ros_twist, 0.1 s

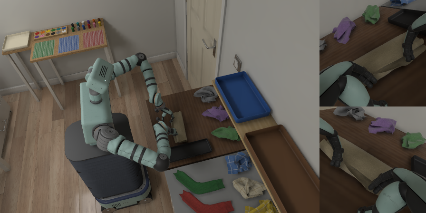R 443 -70 785, -20 36 -91, 97 -8 -24, 39, tips 13 15 105, 18 64 105, 2 68 107. L 452 34 787, -25 -32 -91, -97 8 24, 37, tips 13 -15 104, 17 -64 105, 3 -65 106. Base. Camera 284 -1055 2262, 8 64 -76, 97 -22 -9

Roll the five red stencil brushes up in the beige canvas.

right_twist: {linear: {x: -0.015, y: -0.002, z: 0.047}, angular: {x: 0.00, y: 0.00, z: 0.00}}
right_gripper: {position: 0.037}
right_thumb: {thumb_x: 0.000, thumb_y: 0.000, thumb_z: 0.000}
right_index: {index_x: 0.000, index_y: 0.000, index_z: 0.000}
right_middle: {middle_x: 0.007, middle_y: -0.026, middle_z: -0.007}
left_twist: {linear: {x: -0.011, y: -0.002, z: 0.049}, angular: {x: 0.00, y: 0.00, z: 0.00}}
left_gripper: {position: 0.037}
left_thumb: {thumb_x: 0.000, thumb_y: 0.000, thumb_z: 0.000}
left_index: {index_x: 0.000, index_y: 0.000, index_z: 0.000}
left_middle: {middle_x: 0.003, middle_y: 0.006, middle_z: -0.011}
cmd_vel: {linear: {x: 0.000, y: 0.000}, angular: {z: 0.00}}
